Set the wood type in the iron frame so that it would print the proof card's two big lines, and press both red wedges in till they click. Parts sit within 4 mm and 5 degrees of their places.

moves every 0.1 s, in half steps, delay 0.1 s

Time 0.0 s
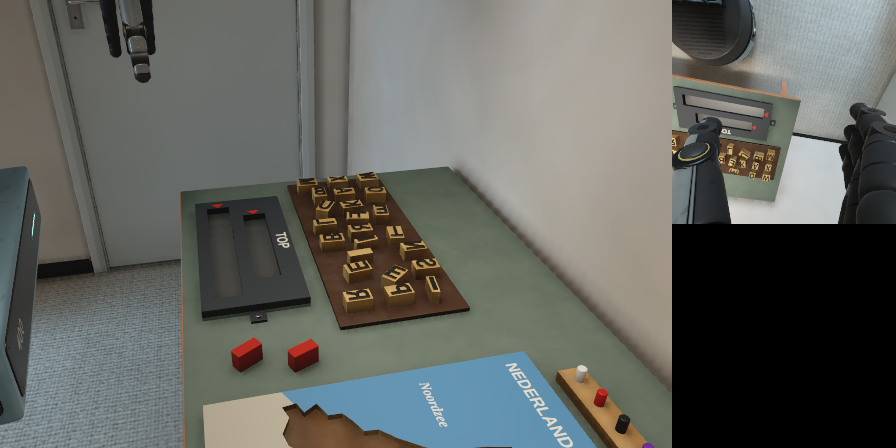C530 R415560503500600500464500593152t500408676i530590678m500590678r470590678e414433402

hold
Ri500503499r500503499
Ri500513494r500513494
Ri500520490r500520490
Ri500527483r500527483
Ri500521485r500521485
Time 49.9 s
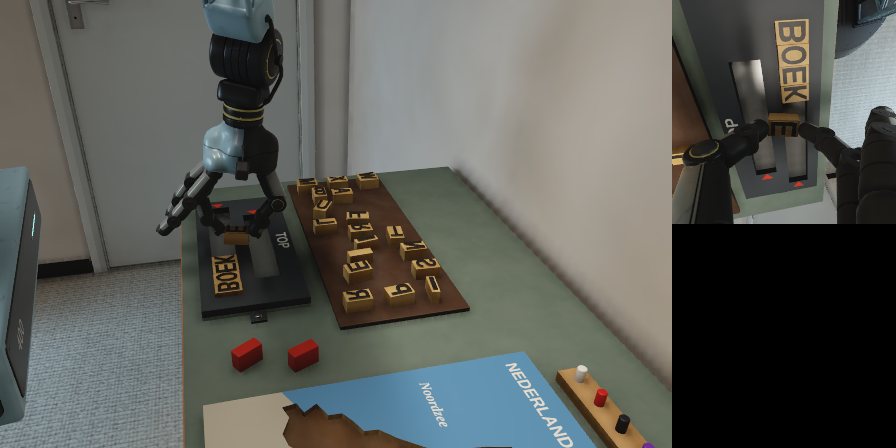C530 R459617457487599499402487486036t500469676i530610669m500528678r470606671e460449400

R473512489500488500500
hold
R497502499
R502500499
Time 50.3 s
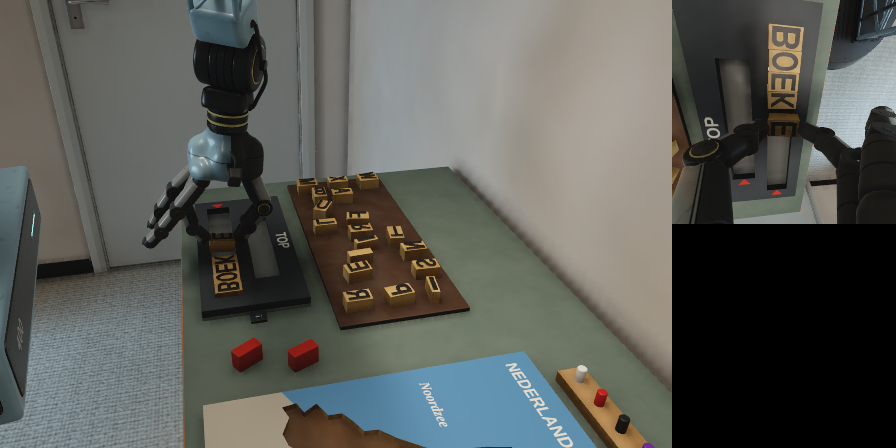C530 R454619455487599498403487477036t500469676i530610669m500528678r470606671e459449401

hold
R500504500
R500512500498498501500
R500516500
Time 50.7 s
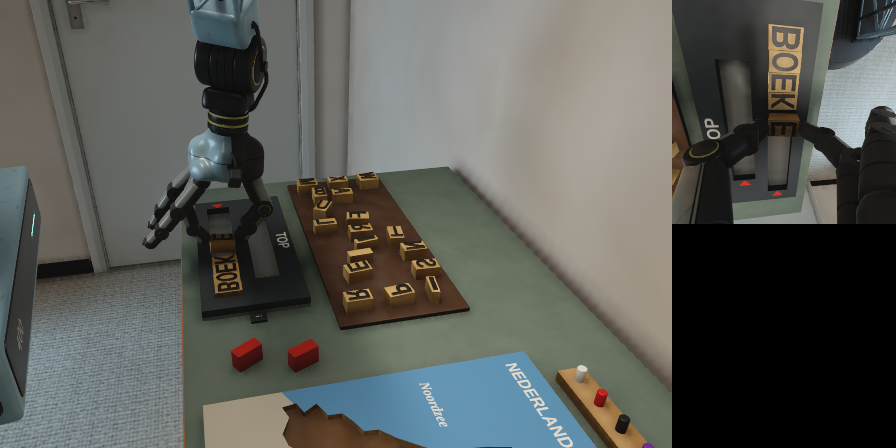C530 R454619455487599497403487478036t500469676i530610669m500528678r470606671e460449401

R500516500
R500512500
R503506501
R504502499
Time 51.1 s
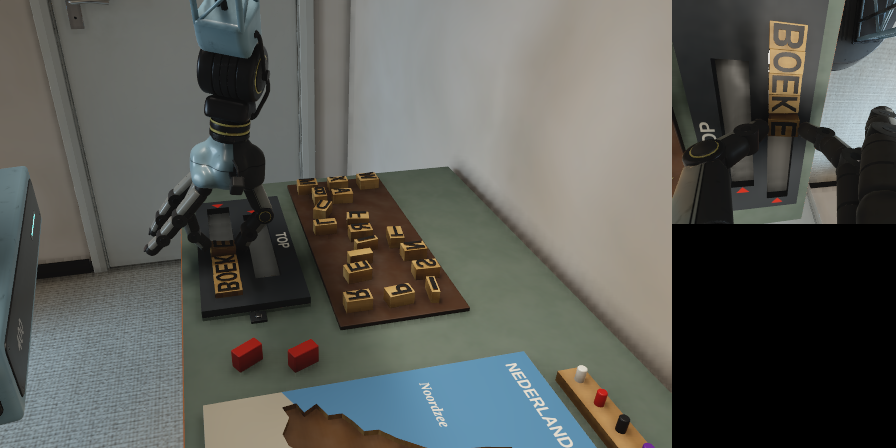C530 R454622455487599497404486477036t500469676i530610669m500528678r470606671e461451404

R503504498
R501506497501500497500
R498506497502500492500
R497504495502500489500
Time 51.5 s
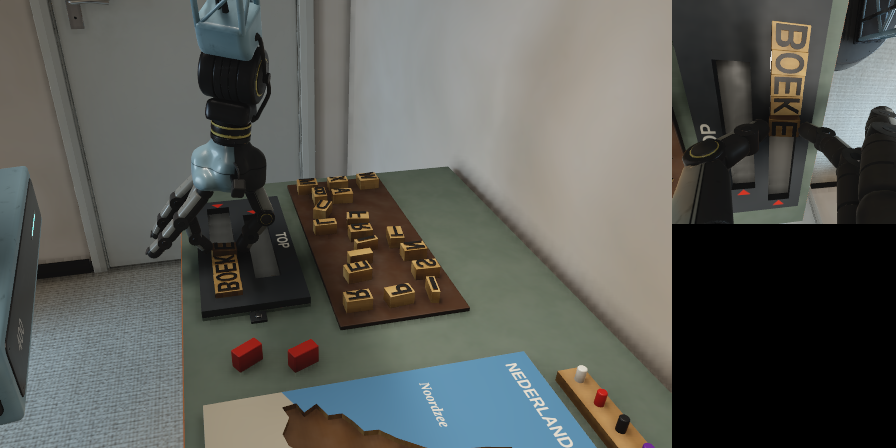C530 R455623455488599497404487477036t500469675i530610669m500529678r470606671e461452404

R496504493503500486500
R496504493503500486500
R497506495503500486500
R496504498501500490500
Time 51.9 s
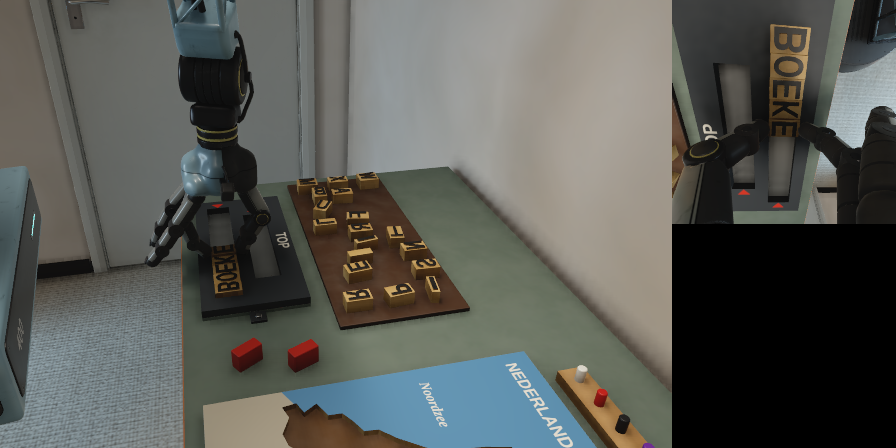C530 R454624454497600499403497477036t500469675i530610669m500529678r470606671e453449409

R499502498
hold
hold
hold
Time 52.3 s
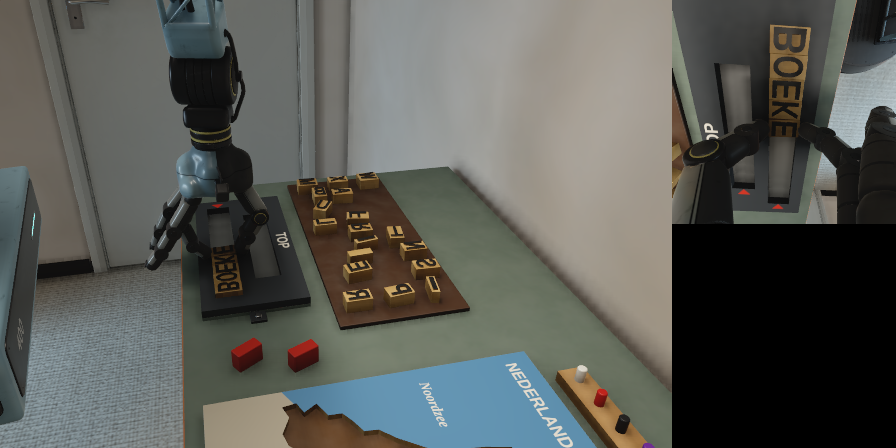C530 R454624454500600500403500477036t500469675i530610669m500529678r470606671e448448411

Rt500501500i500502499m500497500
Rt500501500i500501500m500500501
Rt500499500m500501500
hold
Rt500499500m500502500
Rt500498500
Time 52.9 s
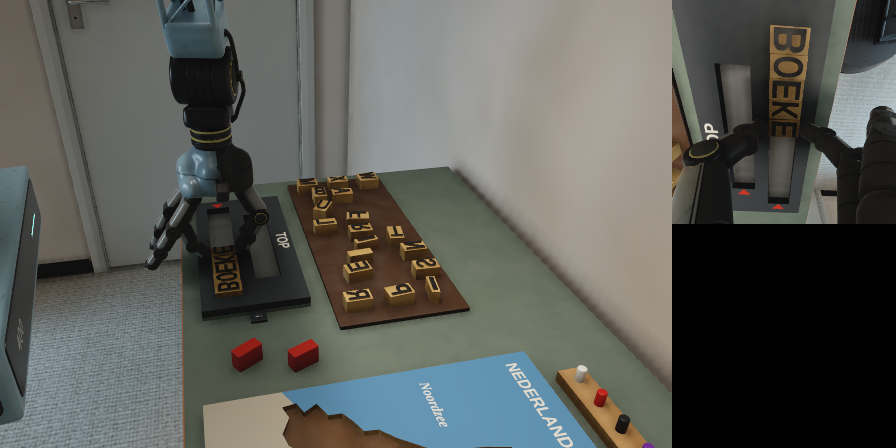C530 R454624454500600499403500477038t500468676i530610669m500530678r470606671e448448411

Rm500502500
Rt500497500m500502500
R500494500m500503500
R500482500
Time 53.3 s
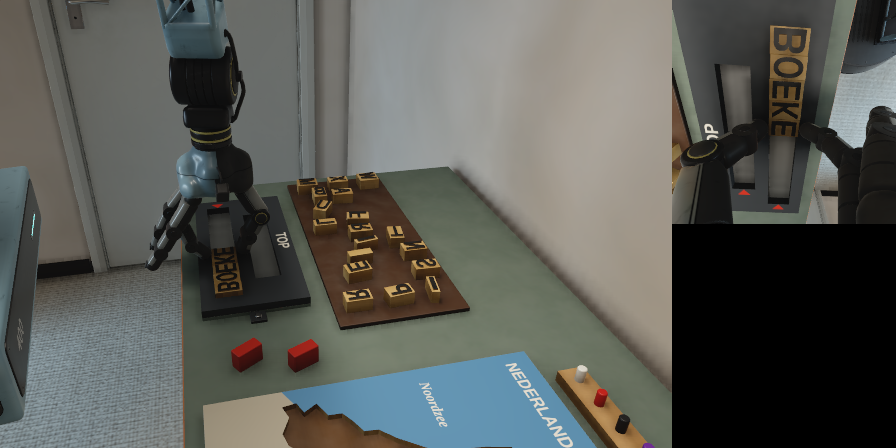C530 R454624454500600499403500477040t500467675i530610669m500530678r470606671e447448411

R506470501t500499500i500505496r500506496
R516464499i500508494r500512492
R539470501i500510492m500499500r500513491
R564480503i500507494r500511492
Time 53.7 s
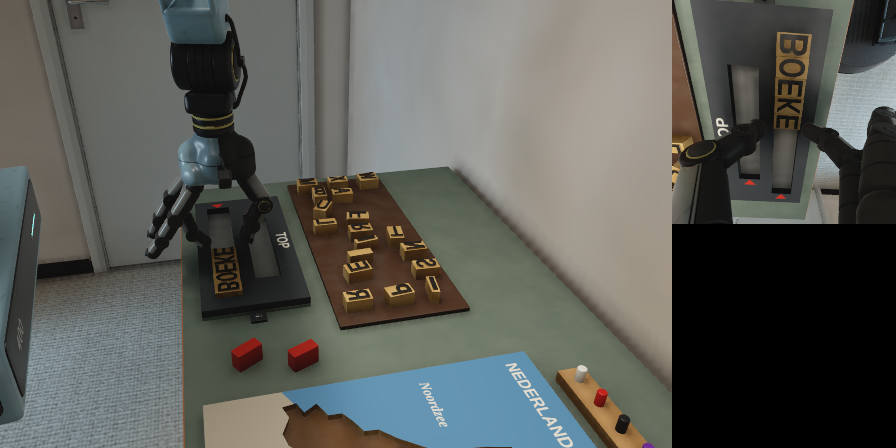C530 R456618454501600499403500477044t500465676i530613667m500533678r470614665e447445407

R587490505501500502500i500505496r500508494
R600496506i500506495r500505496
R606500504501502502500i500506495e559524477
R609500505499502503500i500505496r500501499e556526480
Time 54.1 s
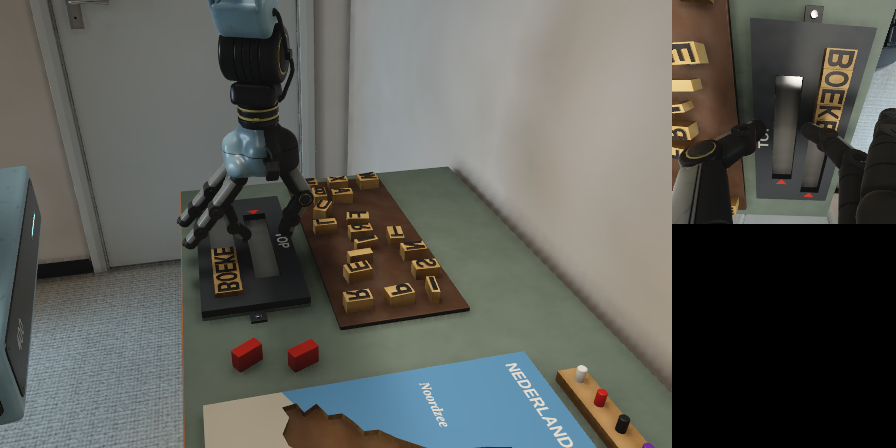C530 R474616455499600500403499477043t500465676i530618663m500532678r470624658e457446400

R608500503i500505496
R608500503i500505496
R606500504501502502500i500504496r500502498
R607500506
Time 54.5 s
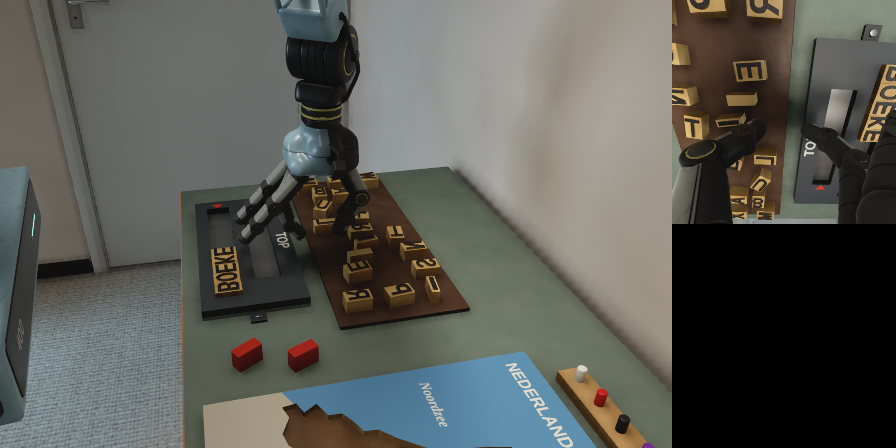C530 R496616456498600499403498477043t500465676i530623659m500532678r470623659e468452396

R609500505i500502498
R606500504
R601500505500502500500r500503497
R593504503
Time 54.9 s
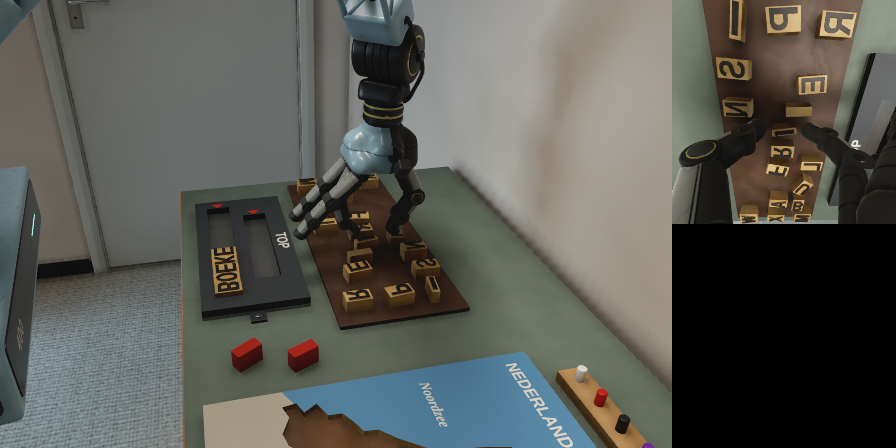C530 R519616457496600499403496478043t500465676i530625657m500532678r470623659e480460392

R576508503
R553514504502500499500
R530512502
R512508499
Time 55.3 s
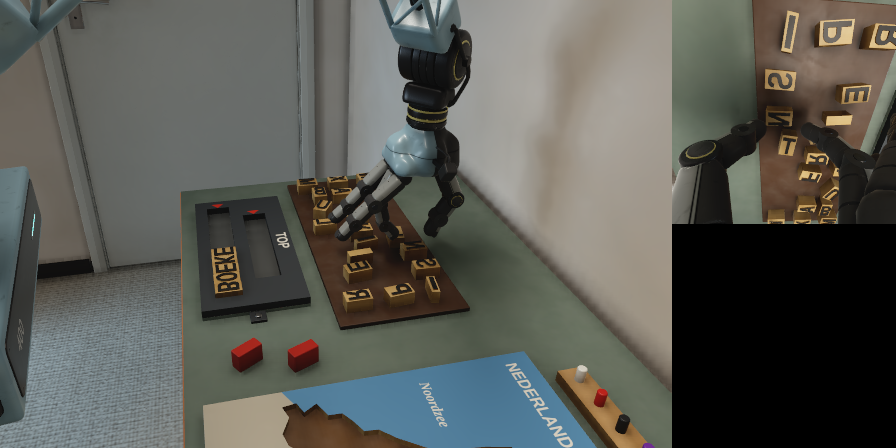C530 R533618458496600500402496479043t500465676i530625657m500532678r470622659e488467390

hold
hold
hold
R500506500
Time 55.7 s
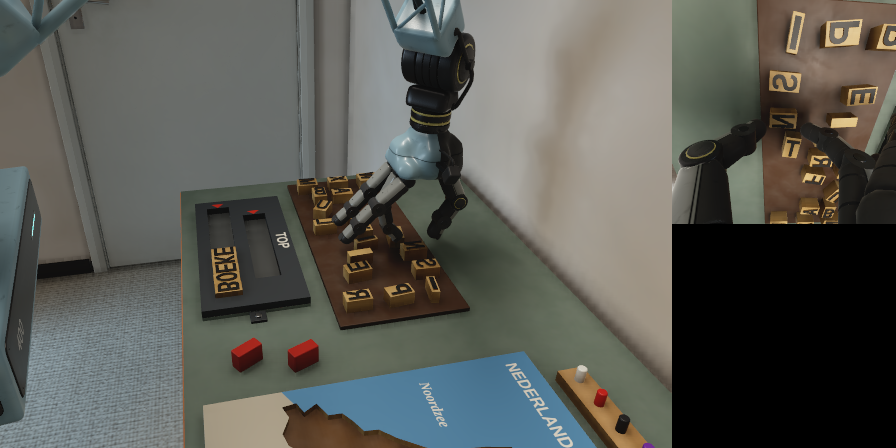C530 R533619458496600500402496479043t500465676i530625657m500532678r470622659e489468390

R498512501
R500520500
R500522500
R499522498
